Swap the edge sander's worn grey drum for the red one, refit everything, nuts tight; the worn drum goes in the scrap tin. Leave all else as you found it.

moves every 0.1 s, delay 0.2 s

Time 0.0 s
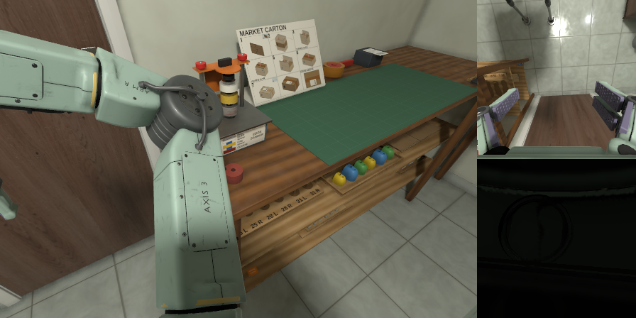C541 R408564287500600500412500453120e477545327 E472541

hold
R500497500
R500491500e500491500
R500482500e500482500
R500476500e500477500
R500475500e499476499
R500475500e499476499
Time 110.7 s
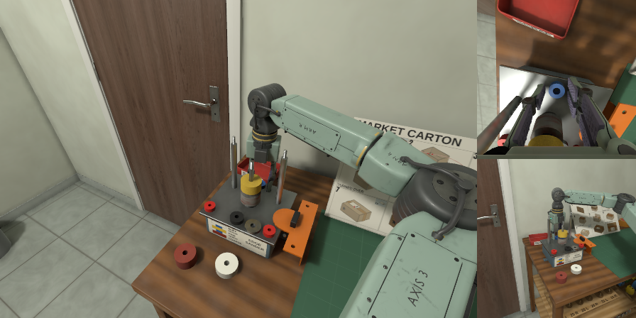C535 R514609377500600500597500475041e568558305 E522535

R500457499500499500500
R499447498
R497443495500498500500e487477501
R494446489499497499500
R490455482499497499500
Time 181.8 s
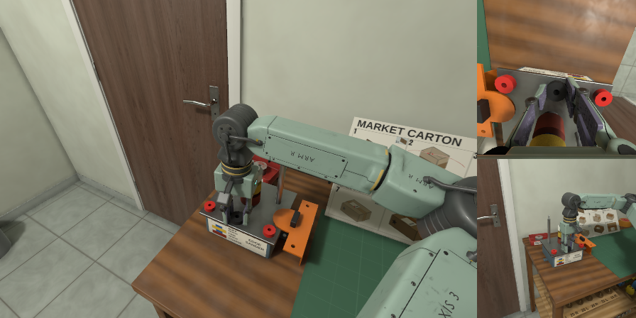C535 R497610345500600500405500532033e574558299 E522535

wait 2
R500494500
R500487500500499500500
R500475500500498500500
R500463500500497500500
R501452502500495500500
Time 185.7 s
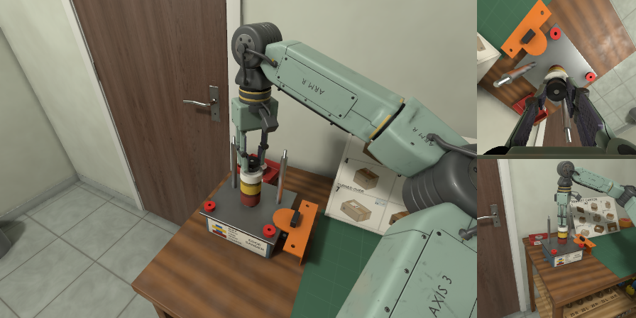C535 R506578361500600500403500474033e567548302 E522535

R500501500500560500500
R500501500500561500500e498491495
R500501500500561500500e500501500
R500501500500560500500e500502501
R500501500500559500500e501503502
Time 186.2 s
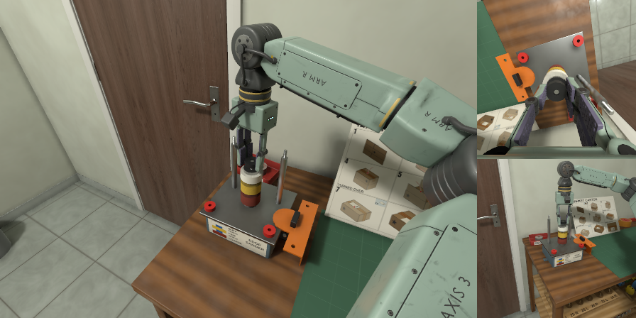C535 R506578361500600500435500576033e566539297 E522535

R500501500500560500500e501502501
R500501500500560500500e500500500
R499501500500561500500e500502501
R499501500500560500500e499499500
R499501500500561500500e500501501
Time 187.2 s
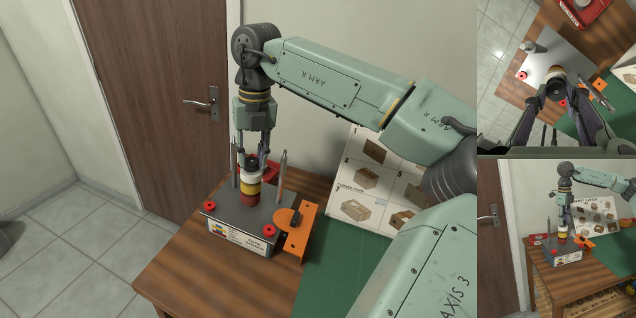C535 R506578361500600500600500506033e566539297 E522535

R499501501500560500500e500503502
R500501501500560501500e500502501
R500501501500560500500e501502501
R500501501500560500500e500498499
R500501501500559500500
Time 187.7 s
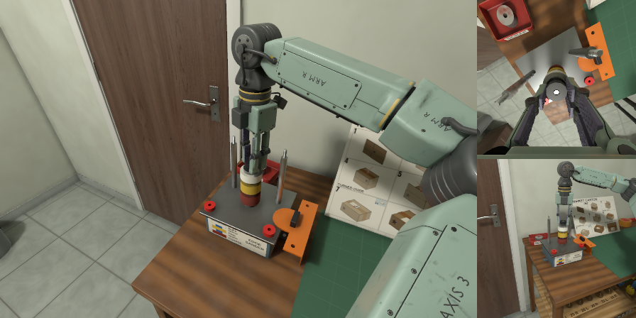C535 R506578361500600500548500413033e566539297 E522535

R500501501500552500500e499496497
R500501501500540500500e501502500
R500501501500524500500
hold
hold
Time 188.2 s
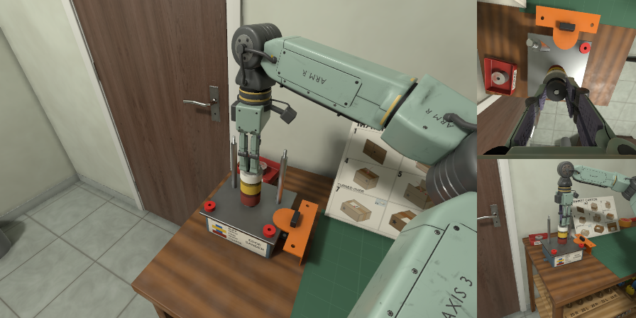C535 R506578361500600500461500408033e565538296 E522535

R500500501500492500511
R500500501500481500500
R500500501500465500500
R500500500500452500500e504520511
R499500500500446500500
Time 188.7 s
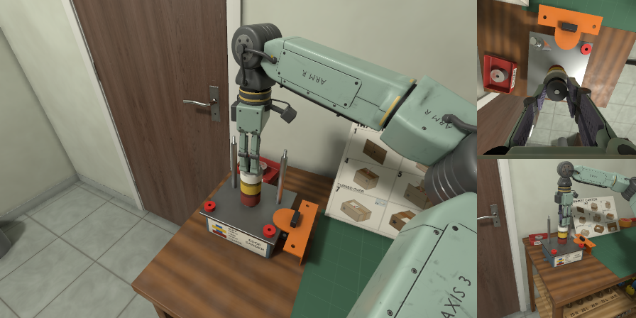C535 R506578361500600500475499403040e566538296 E522535

R499500500500445500500
R499500500501444500500
R500500500500446500500e501505502
R500500499500446500500e500500500
R500499499500446500500e500498498
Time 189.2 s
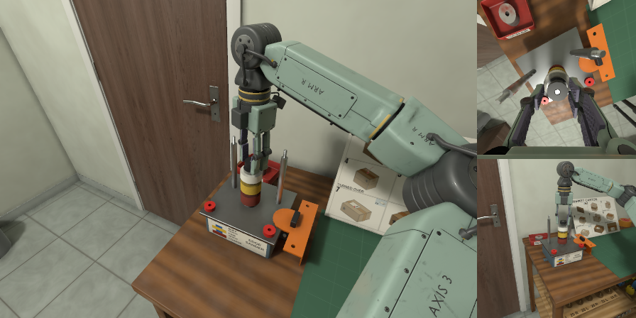C535 R506578361500600500568500427044e567548302 E522535

R500500500500445500500
R501500500500445500500e500500500
R500501500500445500500e501500500
R500500499500446500500e500496498
R500500500500445500500
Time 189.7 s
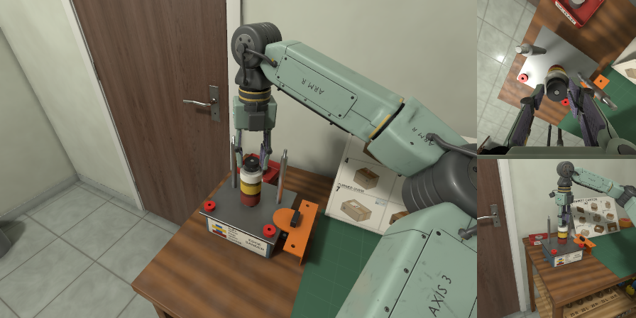C535 R506578361500600500598500518044e567548302 E522535

R500500500500444500500e500498498
R500500500500445500500e500499499
R500499500500446500500e500496498
R500500500500446500500e501502501
R501500500500444500500e501501500
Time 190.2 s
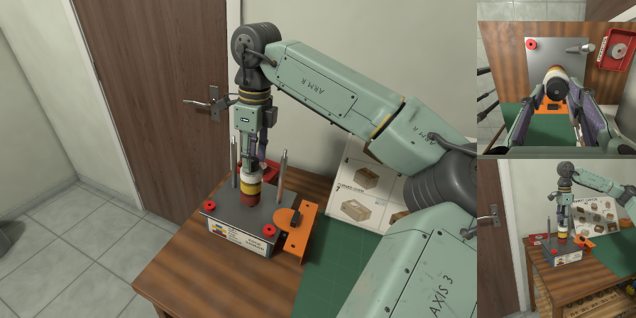C535 R506578361500600500537500593044e567548302 E522535

R500501500500444500500e500502501
R500500500500450500486e500500500
R500500500500476500500
R500500500500507500500
R500500500500532500500
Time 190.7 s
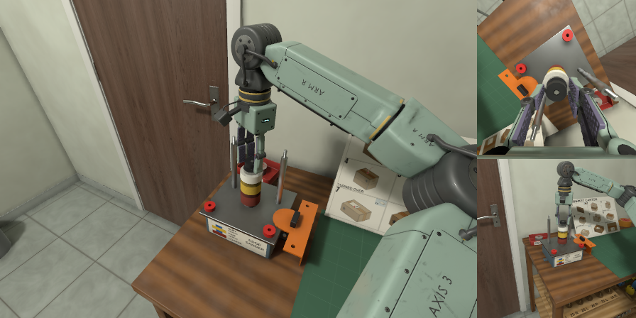C535 R506578361500600500447500585041e567548302 E522535

R500500500500548500500e498481489
R500500500500555500500
R500500500500556500500
R500500500500556500500e498492496
R500500500500555500500e500502502
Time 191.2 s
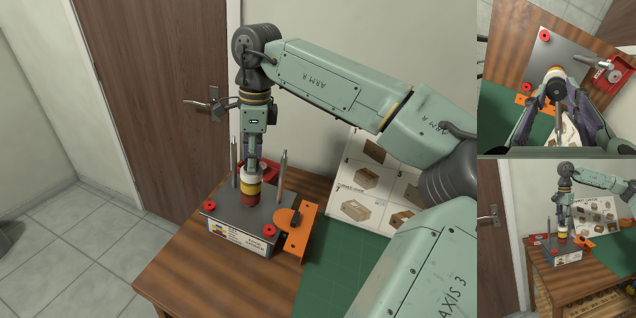C535 R506578361500600500516500599034e566541298 E522535

R500500500500555500500e500501502
R499500500500557500500e500503502
R499500500500555500500e499499500
R500500500500555500500e500500500
R500500500500557500500e500499500
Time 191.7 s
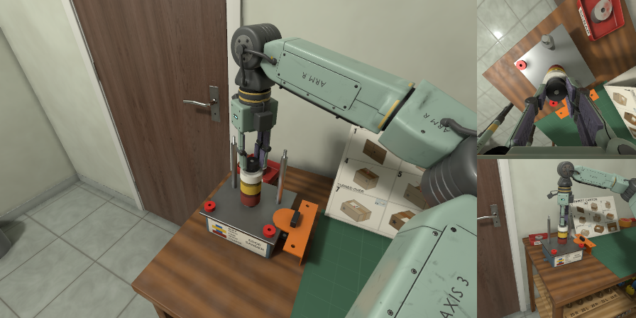C535 R506578361500600500593500537034e566540297 E522535

R500500500500556500500e500501501
R499500500500555500500e499498499
R499500500500556500500e499499500
R500500500500556500500e500502501
R500500501500555500500e500500500
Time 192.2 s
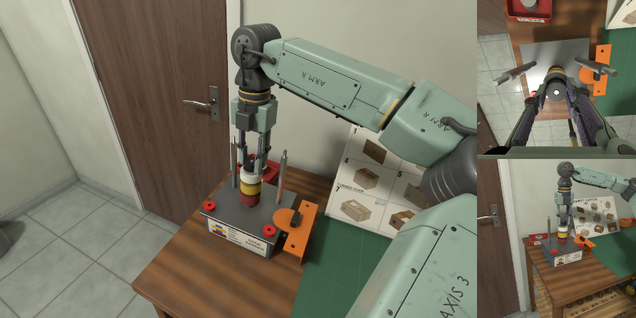C535 R506578361500600500579500438034e566539297 E522535

R500500501500556500500e500499500
R500500501500556500500e499497499
R500500501500557500500
R500500501500552500500
R500500501500533500500
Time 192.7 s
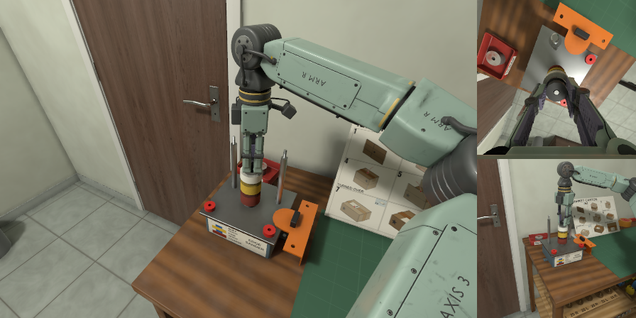C535 R506579361500600500487500401034e566539297 E522535

hold
hold
hold
R500500500500500500500
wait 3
R500500501500491500510
R500500501500481500500
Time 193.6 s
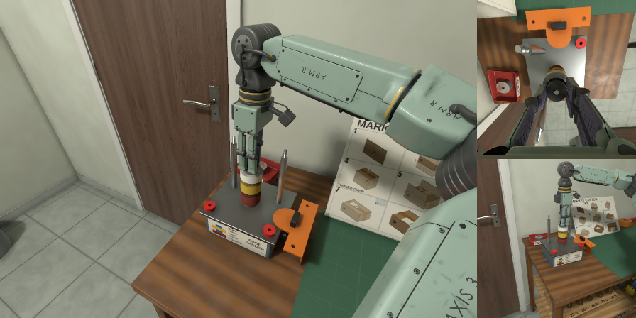C535 R506579361500600500450500414033e564534294 E522535

R500500501500465500500
R500500500500452500500
R499500500500446500500
R500500500500445500500e504522512
R500500500500444500500
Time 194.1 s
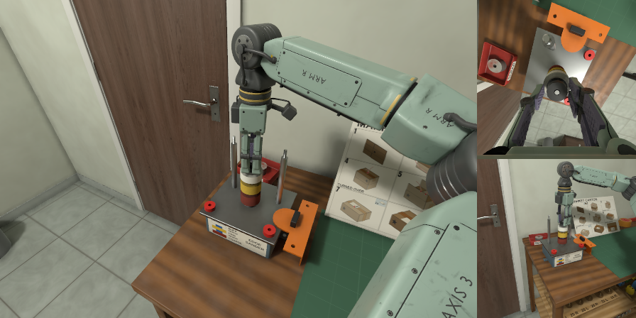C535 R506578361500600500496500400044e566538297 E522535

R500501500500446500500
R499501499500444500500e501511506
R500500500500444500500e500505503
R500500500500444500500e500500500
R500500500500445500500e500499499
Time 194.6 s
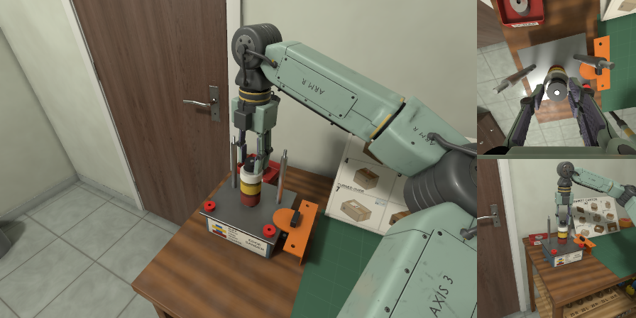C535 R506579361500600500583500444044e567548302 E522535

R500500499500444500500e500498499
R500500499500444500500e500500500
R500500500500445500500e500498499
R500500500500445500500e500500500
R500500500500445500500e501504501
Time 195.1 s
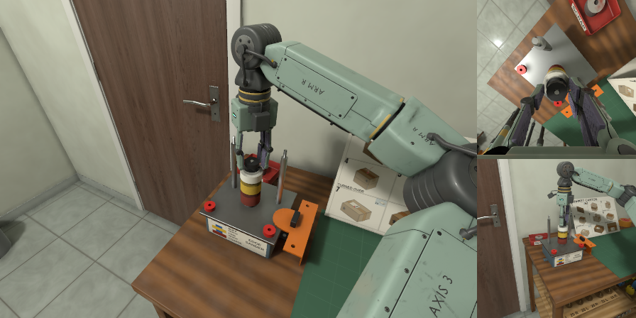C535 R506578361500600500590500543044e567548302 E522535

R500500500500445500500e501502500
R500500500500443500500e501501500
R501500500500444500500e500498499
R501500500500444500500e500500500
R500500500500449500486e500497498
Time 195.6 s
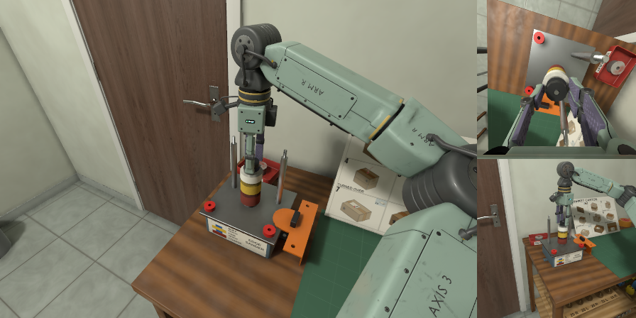C535 R506579361500600500510500599044e567549302 E522535

R500500500500476500500
R500500500500507500500
R500500500500532500500
R499500500500548500500
R499500500500556500500e497478487
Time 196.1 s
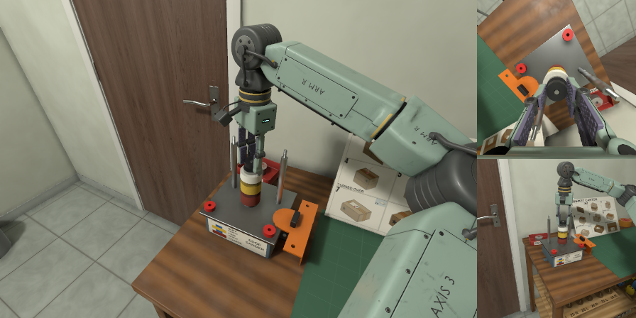C535 R506579361500600500455500589034e567547301 E522535

R499500500500555500500e497485492
R500500501500556500500e499493496
R500500501500556500500e500502501
R500500501500555500500e500502501
R500500501500555500500e500502501
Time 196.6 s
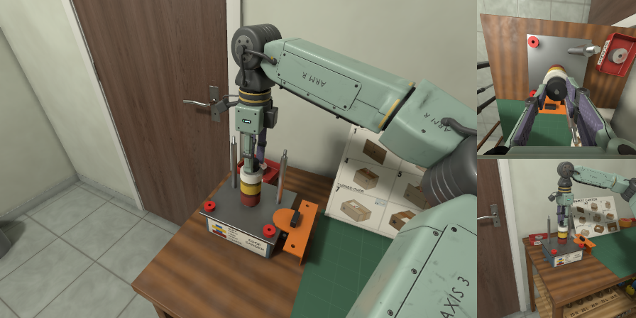C535 R506579360500600500548500588033e566539297 E522535

R500500501500557500500e500498499
R500500501500556500500e500499500
R500500501500557500500e500502502
R500500501500556500500e499500501
R500500501500555500500e499499500
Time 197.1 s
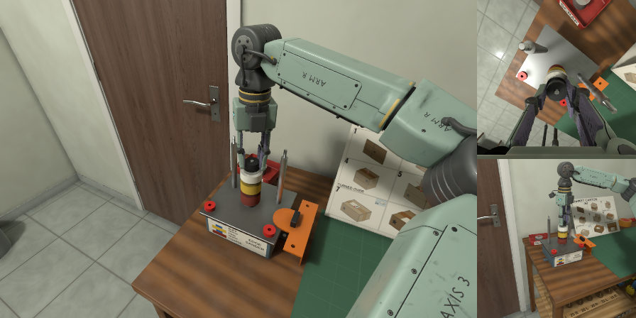C535 R506579361500600500600500505033e566539297 E522535

R500500501500555500500e500498499
R501500501500556500500e500502502
R501500501500557499500e499498499
R501500500500556499500e499499500
R501500500500555500500e499496498
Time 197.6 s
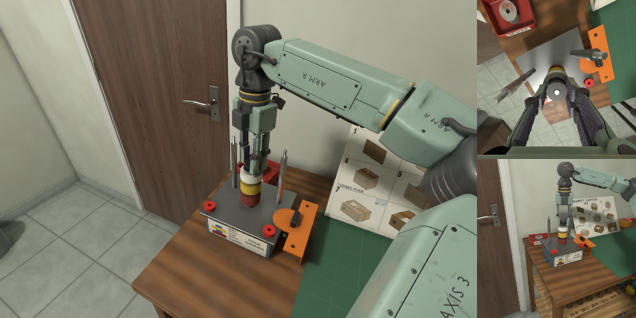C535 R506579361499600500555500416033e566540297 E522535

R501500500500556500500
R500500500500553500500
R500500500500534500500
hold
hold
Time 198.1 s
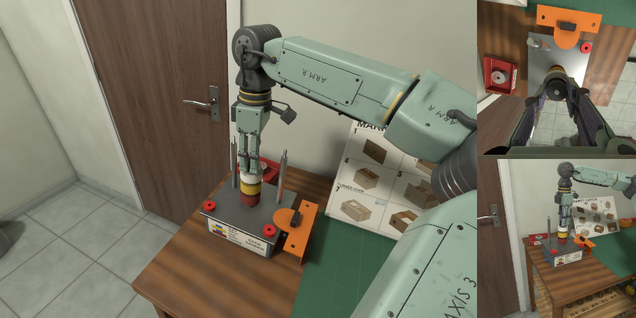C535 R506579361500600500458500409033e565535294 E522535

hold
R500500500500492500511
R500500500500481500500
R500500500500465500500e504516510
R500500500500452500500
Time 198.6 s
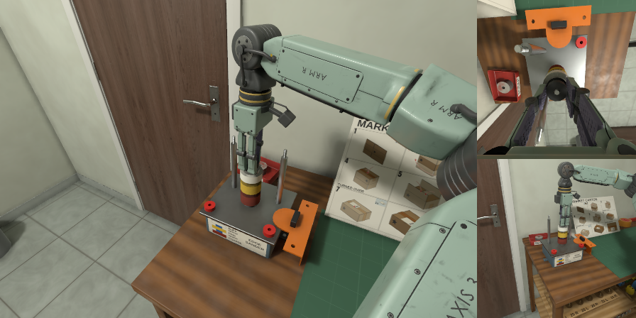C535 R506579361500600500452500412034e565534294 E522535

R500500500500447500500
R499500500500445499500
R499500500500444499500
R500501500500445500500e502521512
R500501500500444500500e502513506
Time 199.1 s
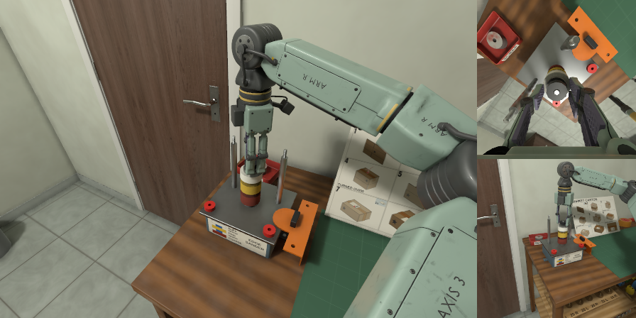C535 R506579361500600500534500406044e567543299 E522535

R500500500500444500500e500504502
R500499499500444500500e500498499
R500500500500445500500e500500500
R500501500500444500500e500499499
R500500500500443500500e500500500
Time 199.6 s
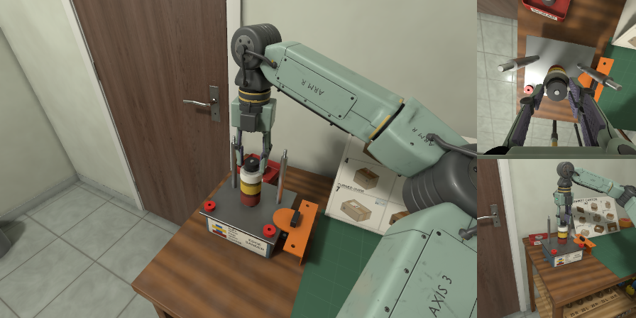C535 R506579361500600500598500480044e567548302 E522535

R500499500500444500500e500498499
R500500499500444500500e500500500
R501501499500445500500e501500499
R501500500500445500500e500500500
R500500500500445500500e500503502
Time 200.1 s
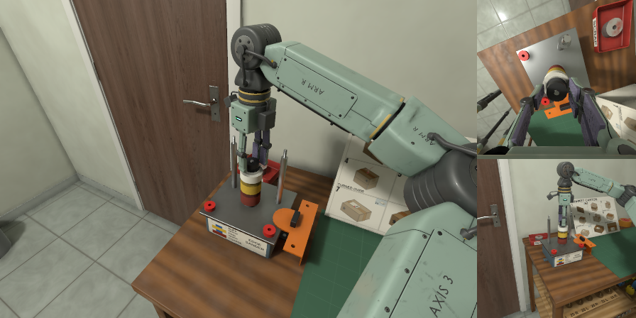C535 R506579361500600500566500575044e567548302 E522535

R500500500500444500500e500501501
R500500500500445500500e500501501
R500500500500449500486e500497498
R500500500500476500500
R500500500500506500500
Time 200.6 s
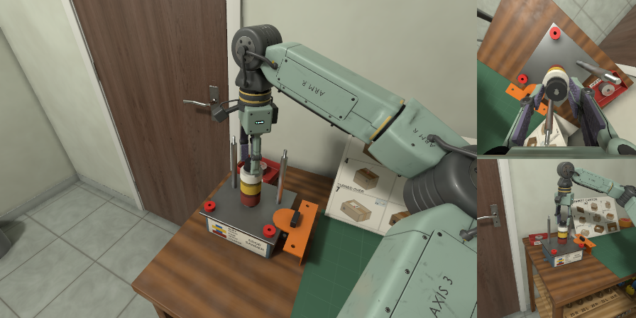C535 R506579360500600500470500595044e567549302 E522535

R500500500500532500500
R500500500500548500500
R499500500500555500500
R499500500500555500500e497486493
R499500500500556500500e498491496
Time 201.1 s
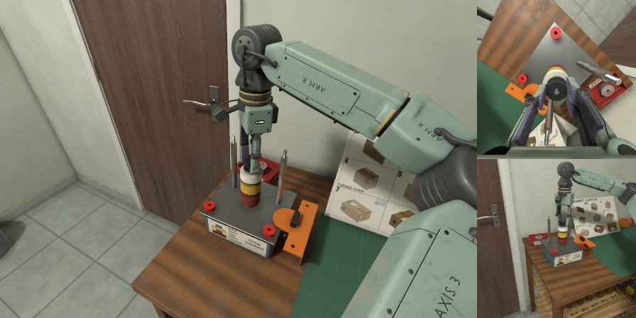C535 R506579361500600500488500599033e567544299 E522535

R499500501500556500500e500500500
R499500501500556500500e499498499
R500500501500556500500e500500500
R500500501500556500500e500500500
R500500501500555500500e500502501
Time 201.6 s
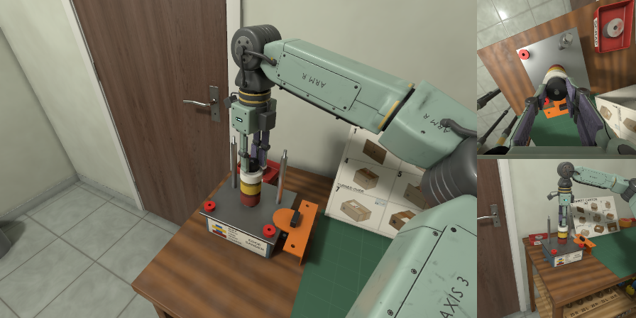C535 R506579360500600500579500561033e566539297 E522535

R500500501500556500500e499498499
R500500501500556500500e500499500
R500500501500556500500e501502501
R500500501500557500500e500501500
R500500501500555500500e500503502
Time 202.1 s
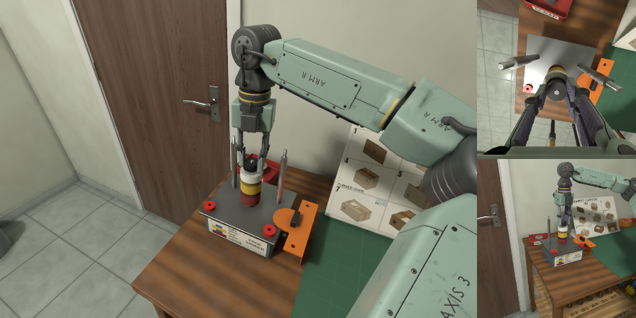C535 R506579361500600500593500464033e566539297 E522535

R501500501500555500500e500498499
R501500501500556500500e500499500
R501500500500557499500e498495498
R501500500500556499500
R501500500500552500500
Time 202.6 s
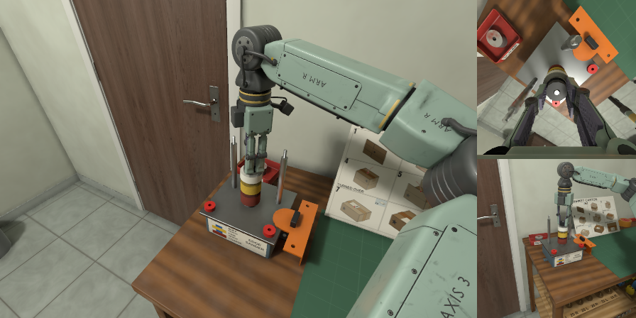C535 R506579361499600500516500401033e566540297 E522535

R501500500500534500500
R500500500500513500500
hold
hold
R500500500500491500511
